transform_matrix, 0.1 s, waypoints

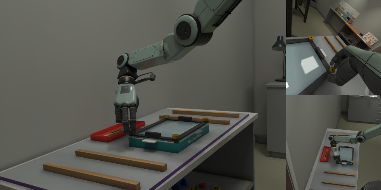R 582 -221 81, 0 0 -100, -10 100 0, 31, tips 19 31 148, 31 82 150, 8 81 150, -13 49 80. Base. Camera 274 880 370, 23 -96 -15, -97 -22 -6
matrix: -0.995 -0.099 -0.001 0.582 -0.099 0.995 0.000 -0.221 0.001 0.000 -1.000 0.081; gripper: 0.031; thumb: 0.019 0.031 0.148; index: 0.031 0.082 0.150; middle: 0.008 0.081 0.150; ring: -0.013 0.049 0.080
base: 0.000 0.000 0.000

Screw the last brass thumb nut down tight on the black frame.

matrix: -0.995 -0.096 0.001 0.582 -0.096 0.995 -0.001 -0.220 -0.001 -0.001 -1.000 0.080; gripper: 0.030; thumb: 0.019 0.032 0.148; index: 0.031 0.080 0.150; middle: 0.008 0.079 0.150
